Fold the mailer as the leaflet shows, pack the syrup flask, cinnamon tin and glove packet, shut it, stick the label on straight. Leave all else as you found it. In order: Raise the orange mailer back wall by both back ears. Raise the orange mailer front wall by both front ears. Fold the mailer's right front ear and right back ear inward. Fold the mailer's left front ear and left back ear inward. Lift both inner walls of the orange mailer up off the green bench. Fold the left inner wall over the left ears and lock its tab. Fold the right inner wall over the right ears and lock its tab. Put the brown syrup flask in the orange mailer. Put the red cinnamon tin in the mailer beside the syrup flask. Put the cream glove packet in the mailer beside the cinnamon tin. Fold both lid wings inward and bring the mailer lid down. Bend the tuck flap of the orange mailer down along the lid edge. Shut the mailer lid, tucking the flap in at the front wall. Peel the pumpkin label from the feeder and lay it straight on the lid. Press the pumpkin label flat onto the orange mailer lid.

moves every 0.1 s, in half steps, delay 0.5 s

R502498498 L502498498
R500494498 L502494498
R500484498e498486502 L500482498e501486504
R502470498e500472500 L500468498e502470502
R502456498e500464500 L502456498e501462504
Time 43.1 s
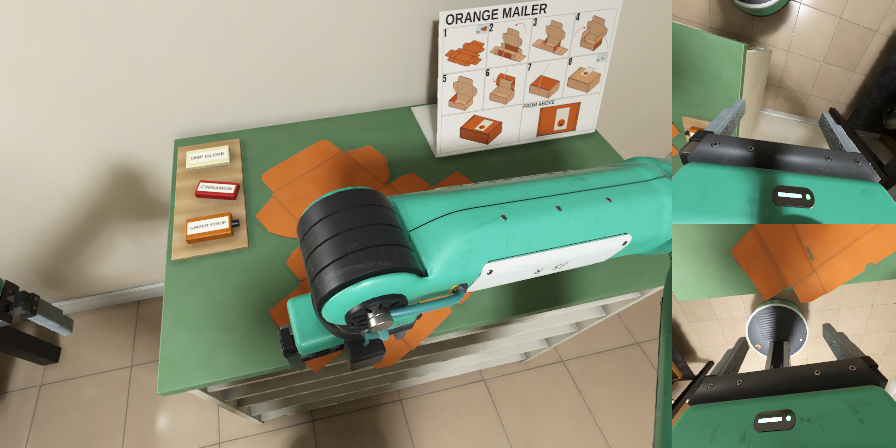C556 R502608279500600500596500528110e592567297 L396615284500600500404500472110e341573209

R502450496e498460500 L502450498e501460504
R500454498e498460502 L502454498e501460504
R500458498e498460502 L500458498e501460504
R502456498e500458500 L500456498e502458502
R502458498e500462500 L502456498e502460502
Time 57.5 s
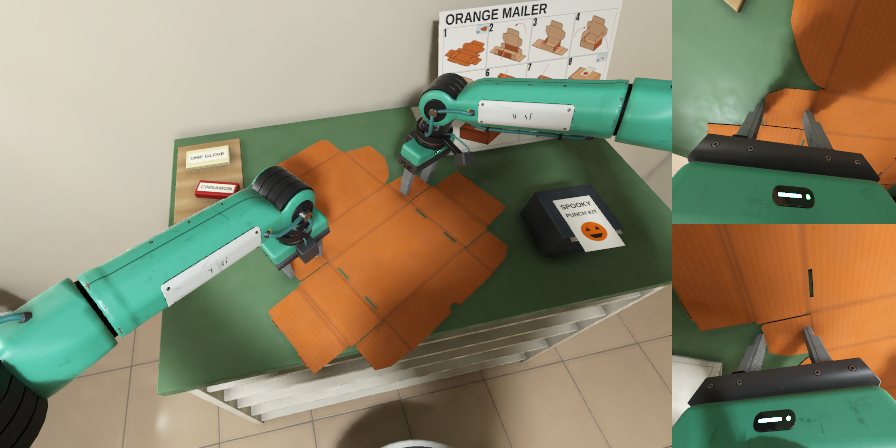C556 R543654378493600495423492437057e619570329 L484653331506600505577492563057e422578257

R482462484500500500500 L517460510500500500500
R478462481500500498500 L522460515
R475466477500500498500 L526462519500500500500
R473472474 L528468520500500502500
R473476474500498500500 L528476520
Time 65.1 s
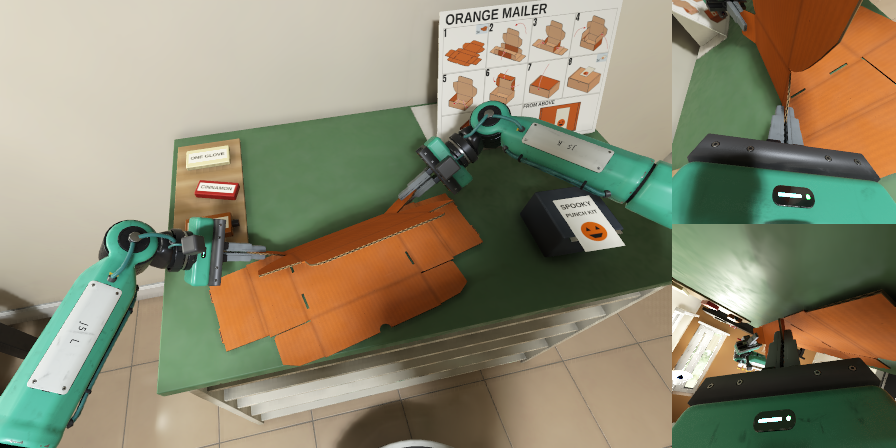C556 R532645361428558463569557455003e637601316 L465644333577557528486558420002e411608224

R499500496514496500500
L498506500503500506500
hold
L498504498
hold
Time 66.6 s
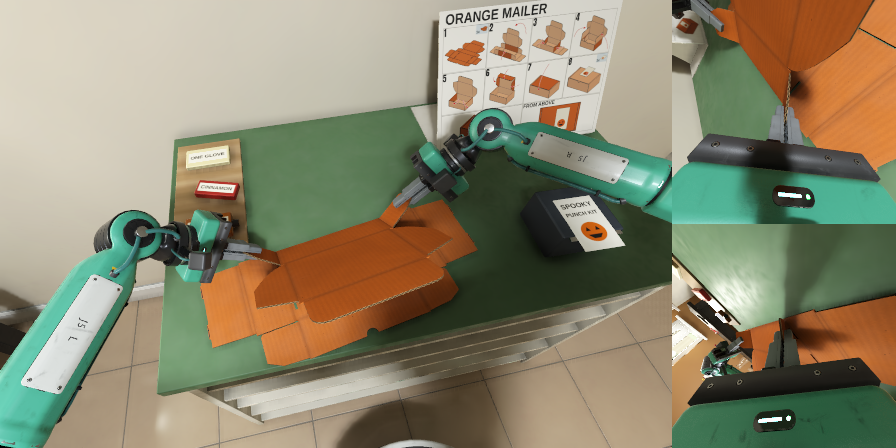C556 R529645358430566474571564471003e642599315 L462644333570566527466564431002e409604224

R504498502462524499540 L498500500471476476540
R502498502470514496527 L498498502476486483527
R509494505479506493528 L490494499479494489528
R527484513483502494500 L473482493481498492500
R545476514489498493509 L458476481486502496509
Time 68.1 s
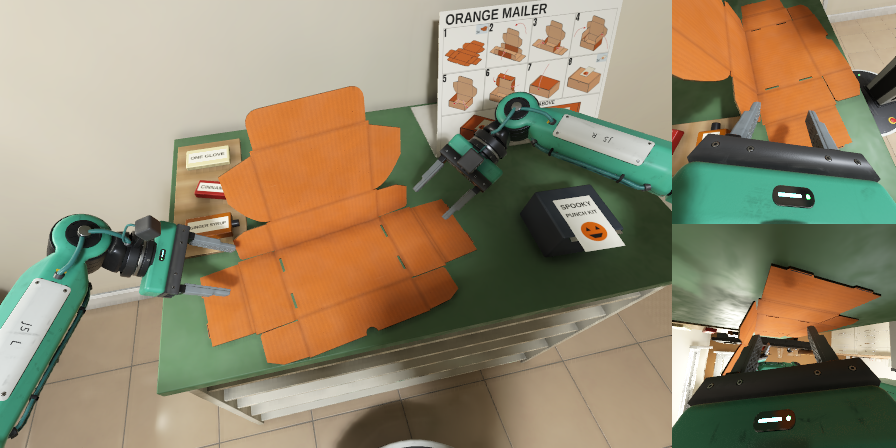C556 R545640353437563455571523433068e647595314 L454640319577564509492524403068e405600220

R501514426549444480500 L549514444524554547500
R498512433544448483500 L544512451521550543500
R498508451534462488500 L532508466516538532500
R499504472521478493500 L521504478510524519500
R500502486511490495500 L509500489505510509500
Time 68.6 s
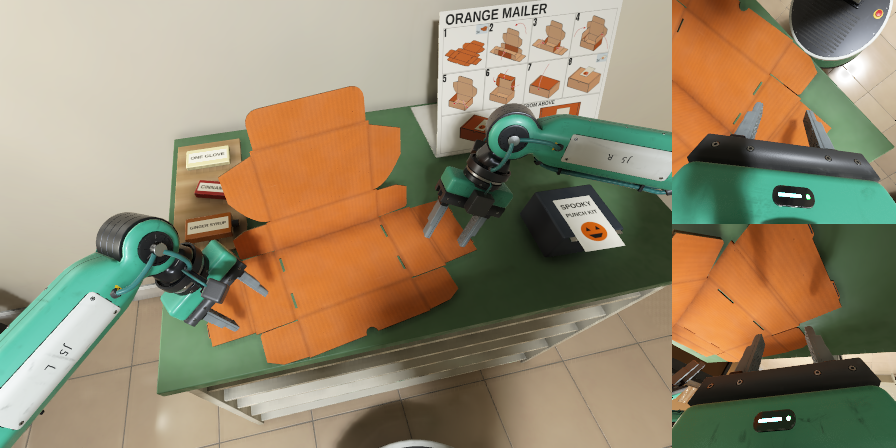C556 R549642334474592472596526495058e650586316 L465642302539592496431526432057e402592220

R501500494502498498500
R500498498
hold
hold
hold
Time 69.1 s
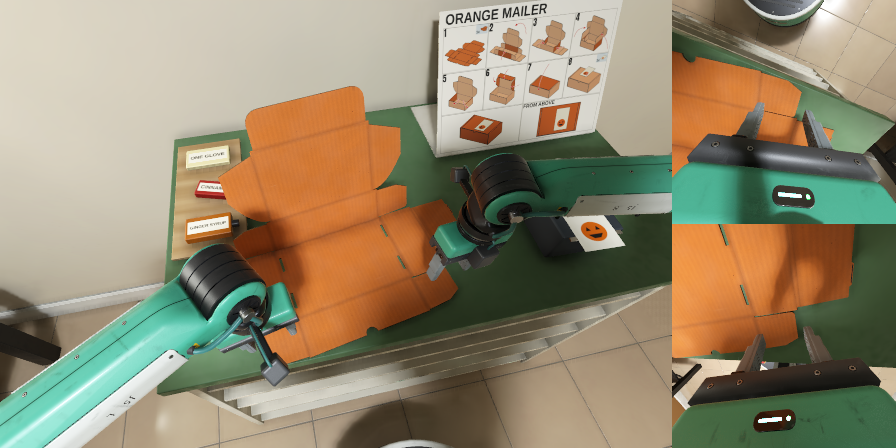C556 R548645320491600497593509535058e646585319 L473644293509600503407509464058e403590224

R500500500
hold
R500500498
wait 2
R499518494 L502518498
R499538490 L504536499500502500500
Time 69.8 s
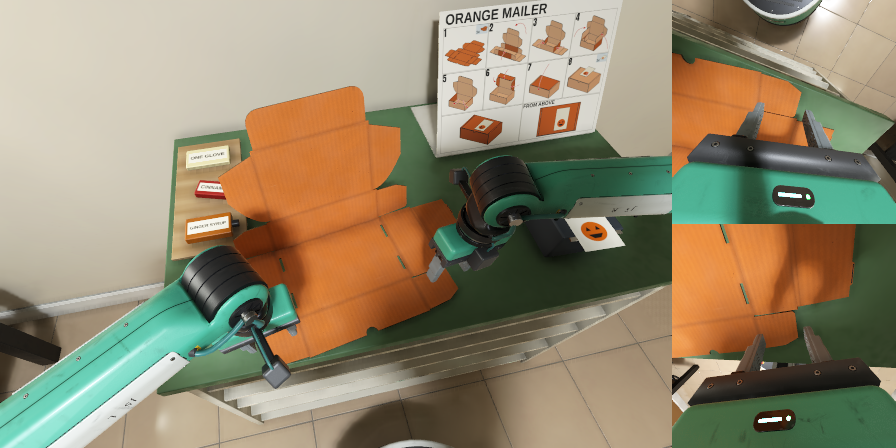C556 R548645320492600497593509535058e646585319 L473644292508600504407509464058e403590224

R499540492 L504538499
R497530496 L504528499
R495518495 L506518501
R493508495 L508508501
R491506495500500500497 L510502501
R489504493 L510500501
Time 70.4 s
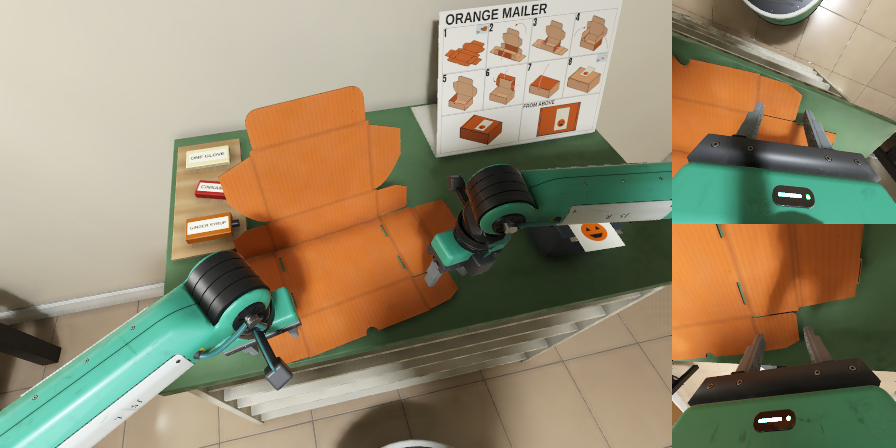C556 R548649319492600497593509535058e645587318 L474648293508600504407509465058e403592224

R487502492 L506498501500500500497
R491498495e500496502 L504494500
R491490495 L506486501
R491480495 L508478499
R491470493 L512470501
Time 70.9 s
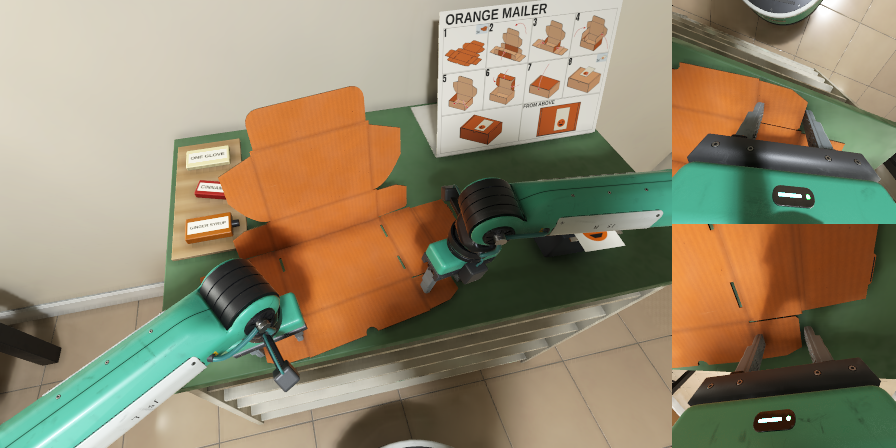C556 R547653319494600498593507535059e643589319 L475653293508600503407509465058e405594225

R487464490 L516464502
R481460490500500502500 L522460505500500498500
R475460489500500500500 L527462507500500500500
R467464486500500500500 L531466510500500502500
R465470486500500500500 L535470512
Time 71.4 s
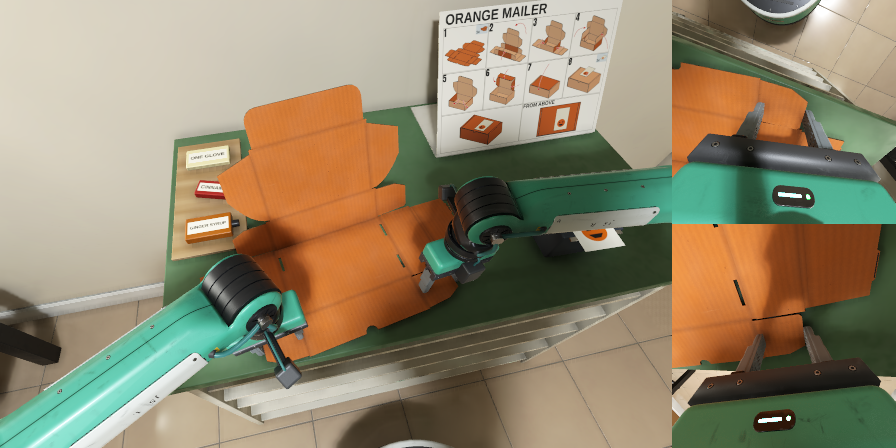C556 R546652319494600497593507535058e642588319 L475651293507600503407507465057e405593226

R467476486 L533476512500500500500
R475478489 L523478507
R499478496500500504500 L504478497500500496500
R524480505 L479480489503500494500
R543500513500500504500 L460500481
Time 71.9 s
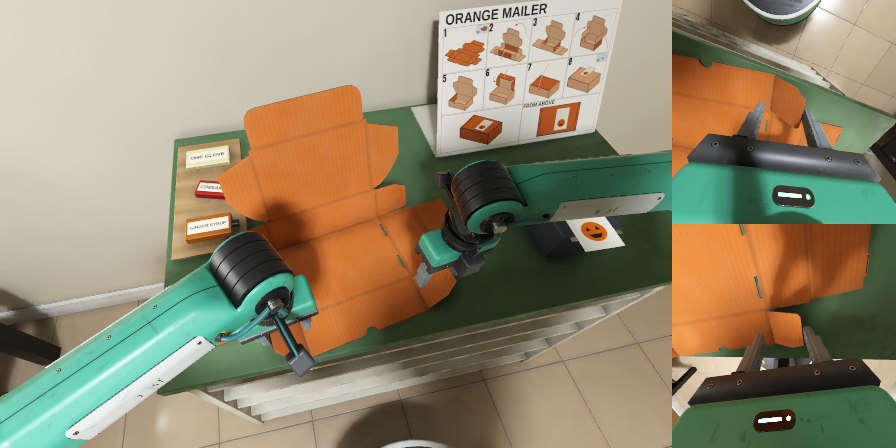C556 R542642317495600498593505535056e637584322 L480641295505600502407505464056e407590232

R550522516499500506500 L450522478502500496500
R546532516 L456532482
R535530512 L467530486
R518518504 L483518492
hold
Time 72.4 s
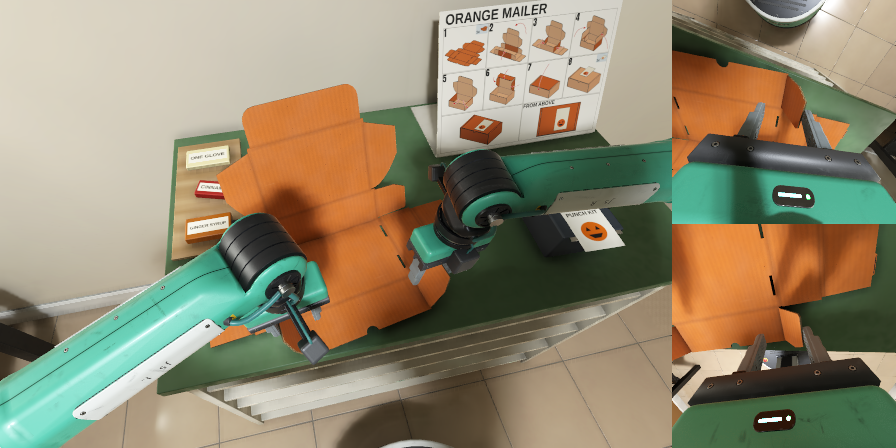C556 R539637316494600498593506535055e635582323 L482636296506600503407507464055e407588234

R500498498
hold
R500500498 L502500496
R495512491 L509512493
R488522486500498500500 L513524492
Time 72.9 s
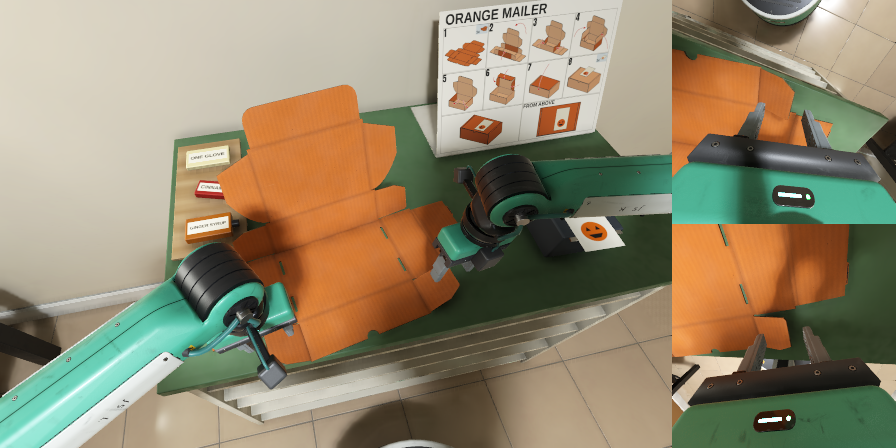C556 R549643320491600497593509535055e647584318 L472642292508600504407509464055e402589223

R487522488 L515526494
R489518493 L514518500
R487508492 L516508504
R483498490 L517498506
R485492492 L516492504
R489488493 L514488504
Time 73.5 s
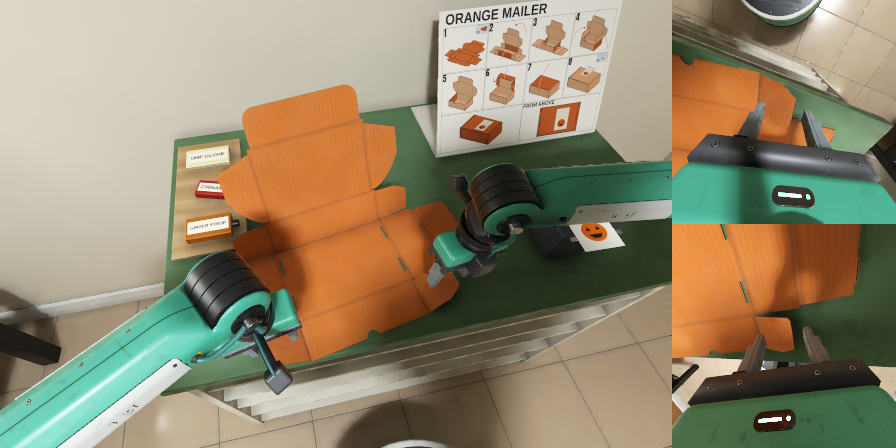C556 R548647318491600497593509536055e645585319 L474646291508600503407509465055e403591223

R491486493498500502500 L512488501500500498500
R491486495498500504500 L510486501502500496500
R483480492503500506500 L516480504506498497500
R477476489511502509495 L523478507514498500495
R477486487528504516500 L526486505531496508500
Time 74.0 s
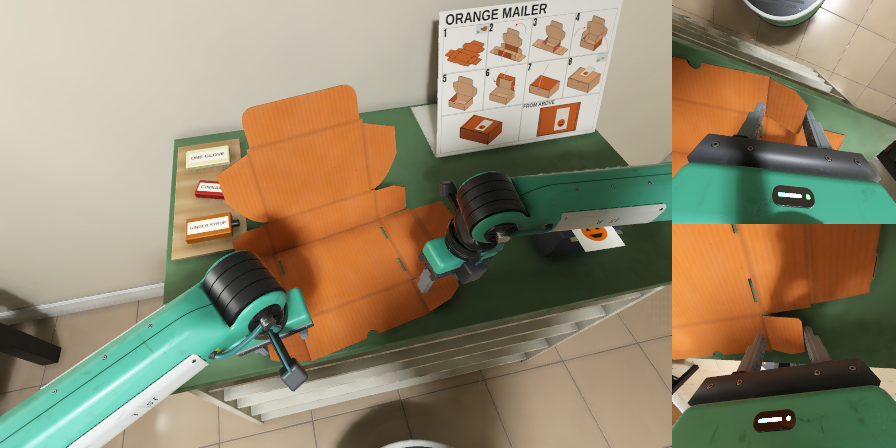C556 R544647317492600497593509536056e641587320 L478647292508600503407508464056e405593227

R486498486546506520479 L522498501547494514479
R499506488549508526500 L511506493553492515500
R507508493545508528466 L499508490551492510466
R508506497528504518500 L497504492534496504500
hold
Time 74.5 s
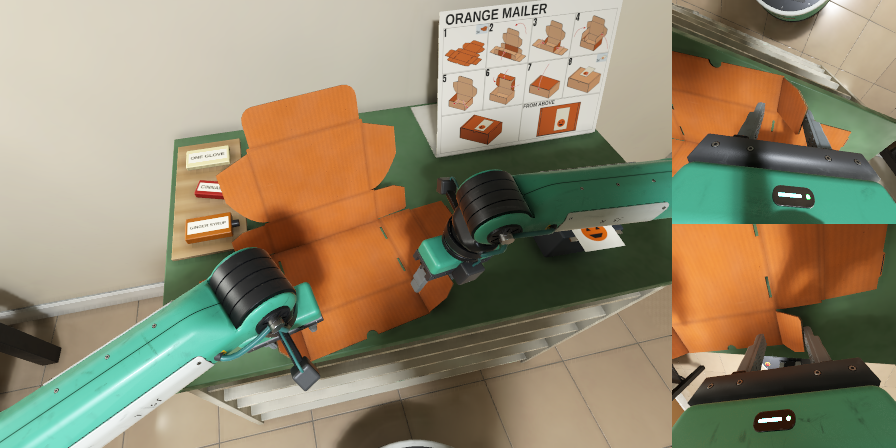C556 R539643315486599503593512535051e640586321 L482642294508599512407512464050e405592228

hold
hold
hold
hold
R501498504488502499500 L496498503491498493500
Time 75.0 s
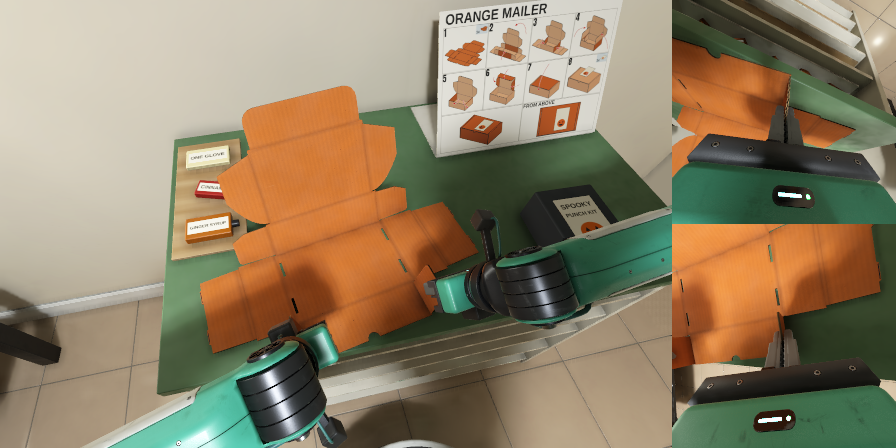C556 R539644313469587538592518536003e646592316 L484644292498587549408518465002e404597220

R501496512472502499500 L491496507480498483500
R500492520454504500500 L484492514465496470500
R499490526439508503500 L480490518455492458500
R501492528433514506500 L475492519454486450500
R503496529432520512500 L476494517458480446500
R505500525435526518500 L474498513465472443500
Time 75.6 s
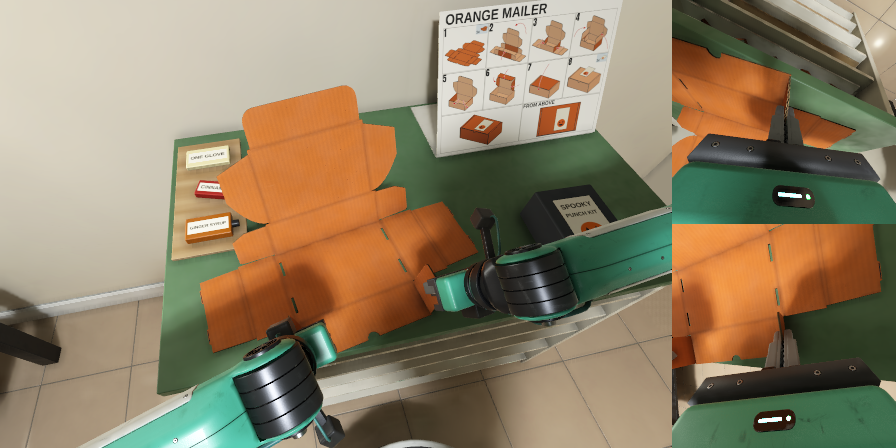C556 R539644313469589534592519535003e646591316 L484644293501589546409519464002e403597220

R507502521439532519500 L477502509469466444500
R508504515441538517500 L479504505468460448500
R508506513444542515500 L482504502468458452500
R509506511444546511500 L486504500467454456500
R509508509445550507500 L488506501465450459500
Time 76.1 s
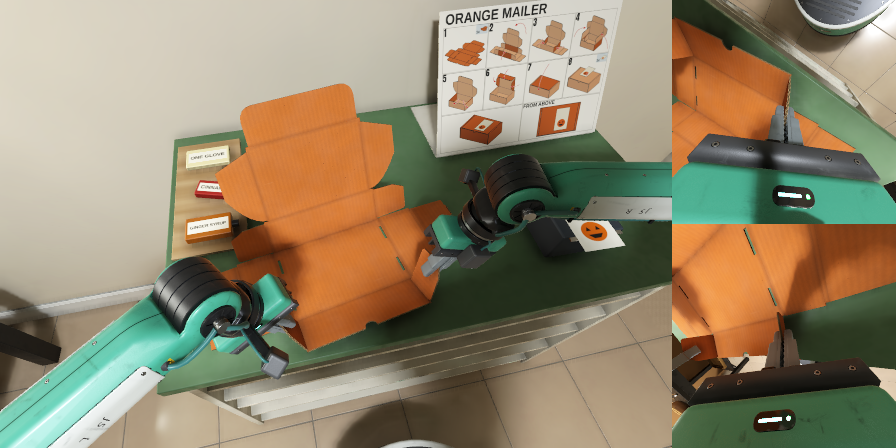C556 R539642320462591486591539511003e651588315 L479642298538591515425539447002e400593216

R507508505447552502500e527510475 L490506499462448463500
R506506503450554498500 L492506497462446467500
R504504500452554494500 L494504497461446473500
R504504499453552488500 L499502496457448476500
R502502500450546482500 L498500500450452480500
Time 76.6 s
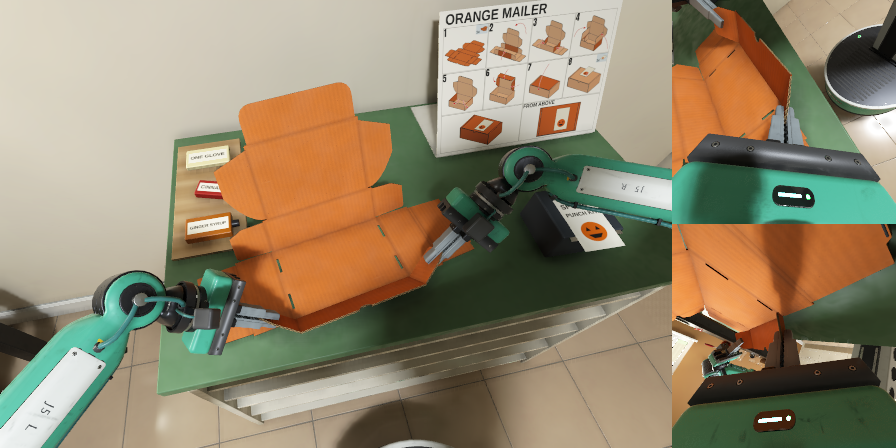C556 R541643325436565458576546455003e659595307 L474643300575565512474547416003e400599205

R500500504446542477500 L500500502446458481500
R497498506445538471500 L497500506441462485500e488470517
R495498507446536467500 L499498508437464486500
R495498507448536463500 L499496508436464492500
R493498507449534459500e475458537 L501496508436466496500
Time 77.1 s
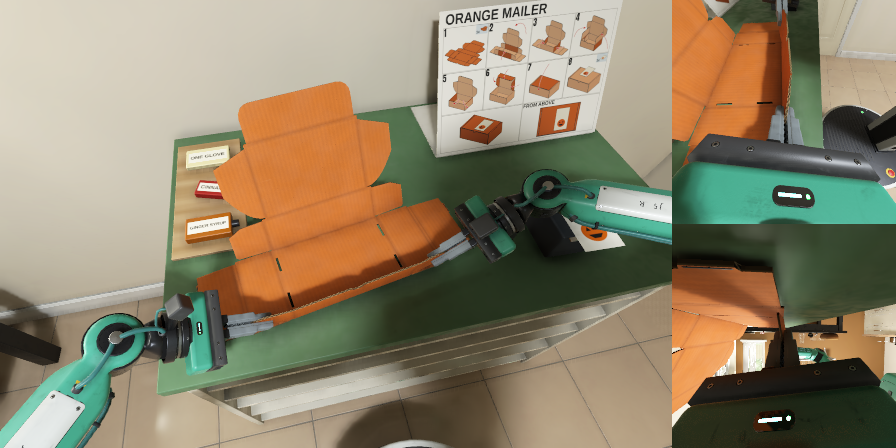C556 R542645326417546469541512409003e667597300 L471644300583546532530512405002e399602194

R493498505451532456500e464454544 L501496510434468500500
R491496507454530452500 L501496512433470504500
R489498507456526450500 L501498512433472508500
R489498509458522450500 L502498512437476508500
R491498505469516460500 L503498510449484508500
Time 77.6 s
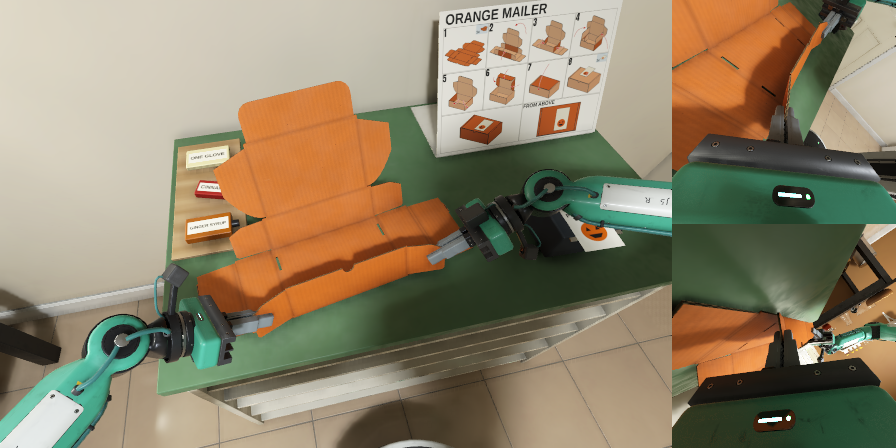C556 R541644327420554474501458409003e666590304 L471644302577554535560458432002e397594197

R496498503479510471500 L501498506465490506500
R498500500488504484500 L502500500482494502500
hold
hold
R504504497505496509500 L499504494508504497500
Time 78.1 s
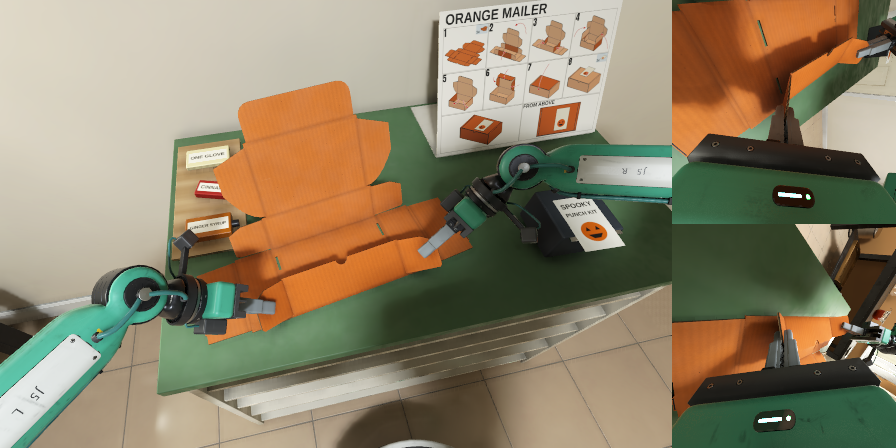C556 R538644330440572466455434440003e655579316 L472644305567573515574435486002e397586213

R507504493515490522500 L499504490525510495500
R511504489530482538500 L500504484543518491500
R514502486542476550500 L500502480560524491500
R514502486548470554500 L500502480567530492500
R513502490550464555510 L500500482569534492500
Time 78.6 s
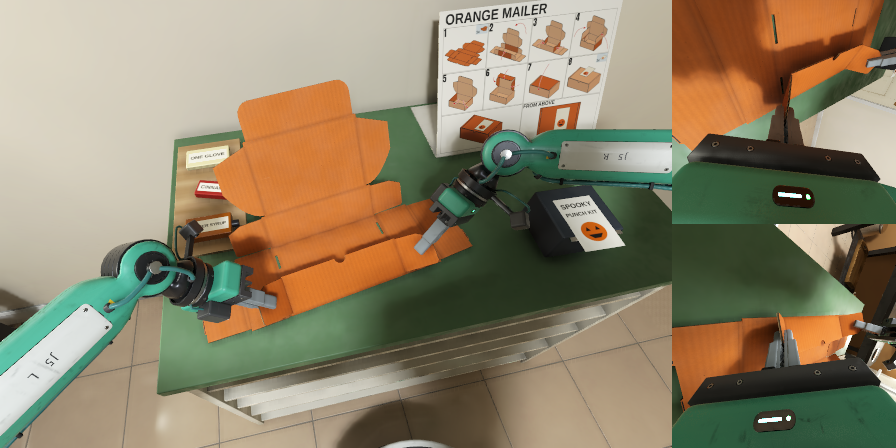C556 R537643331448576462444436448003e649577319 L472643307564576508577436499003e398584218

R509502495550458551504 L499502488567540494500
R508502497547458544510e507542477 L497502494563542498514
R504502497538466533500 L499502496550536500500
R504500497532478522533 L501500494540528503533
R507498495526486515500 L501498492530518506500
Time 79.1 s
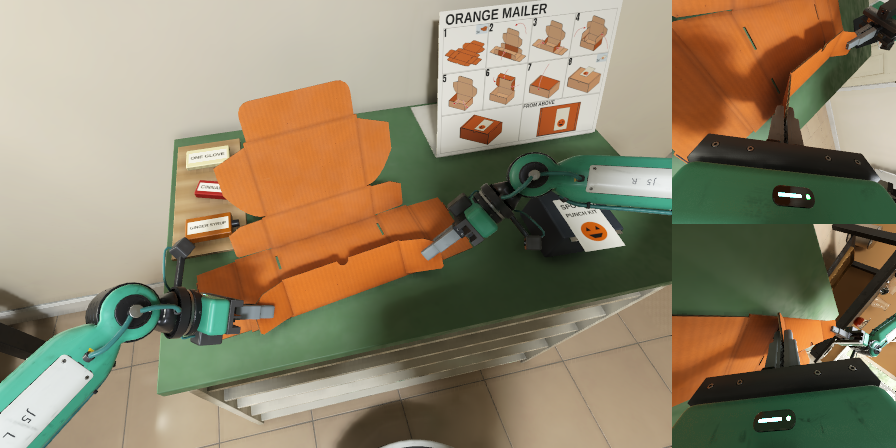C556 R540644328428563470480441422003e662585309 L471644303573563527568441456002e396591204

R513492496523492511526 L499496490523508507528
R532482502519496506500 L484486484519502506500e491486477
R549474510518498504492 L466478482517502508515
R552482519519496492500 L447476489513504512500
R545496524519492480488 L439484507506504515509
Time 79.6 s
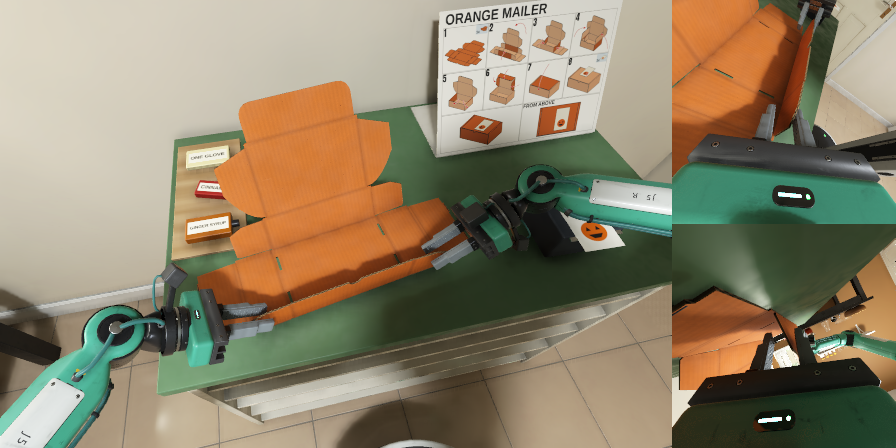C556 R541645328419547466526476406042e665595303 L471645302584547529544475414037e399600197

R525506523517492478500 L441502539500504520500
R510512517513494479500 L450518564495506526503
R503510508 L466520560495506524500
R502502502502500496500 L479512542496504516500
L490506517499502508500
